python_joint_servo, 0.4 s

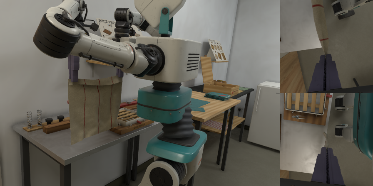R joints 126 -1 -85 102 -54 85 24, 241 83 318, -1 1 -100, -98 17 1, 2. L joints 134 78 -99 128 -60 110 135, 285 322 316, 0 0 -100, -99 17 0, 2. Torso joints 359. Base. Camera -313 898 450, 47 -86 -21, -87 -49 7
right.servo_j([2.203, -0.024, -1.490, 1.786, -0.936, 1.488, 0.414])
right.gripper.move(0.002)
left.servo_j([2.346, 1.358, -1.730, 2.238, -1.051, 1.928, 2.363])
left.gripper.move(0.002)
torso.move(0.359)
base.move(0.000, 0.000, 0.000)

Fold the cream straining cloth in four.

right.servo_j([2.193, -0.024, -1.501, 1.794, -0.948, 1.476, 0.416])
right.gripper.move(0.001)
left.servo_j([2.331, 1.366, -1.736, 2.250, -1.068, 1.914, 2.359])
left.gripper.move(0.000)
